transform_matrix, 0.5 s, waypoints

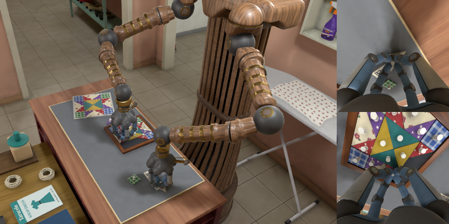R 583 45 921, 0 0 -100, 21 98 0, 5, tips 0 -13 178, 13 0 178, 0 12 178, -12 -1 178. L 565 391 913, 0 0 -100, -16 99 0, 17, tips 0 18 179, 19 0 179, 0 -18 179, -18 0 179. Base. Camera 1103 1229 2078, -44 -66 -61, -86 51 6
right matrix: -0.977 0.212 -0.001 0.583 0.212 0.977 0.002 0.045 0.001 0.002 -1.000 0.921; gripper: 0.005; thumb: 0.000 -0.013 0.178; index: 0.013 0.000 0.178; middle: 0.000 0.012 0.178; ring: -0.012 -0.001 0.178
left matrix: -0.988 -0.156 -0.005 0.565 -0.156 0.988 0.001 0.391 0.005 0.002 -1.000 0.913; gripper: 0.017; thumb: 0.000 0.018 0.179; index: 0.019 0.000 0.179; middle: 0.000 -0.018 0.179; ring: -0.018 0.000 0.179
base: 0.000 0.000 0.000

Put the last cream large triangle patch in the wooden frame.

right gripper: 0.011; thumb: 0.000 -0.017 0.177; index: 0.015 0.000 0.178; middle: 0.000 0.015 0.178; ring: -0.015 -0.001 0.178
left matrix: -0.988 -0.157 -0.005 0.565 -0.157 0.988 0.001 0.391 0.005 0.002 -1.000 0.914; gripper: 0.000; thumb: 0.000 0.012 0.179; index: 0.010 0.000 0.179; middle: 0.000 -0.008 0.179; ring: -0.010 0.000 0.179
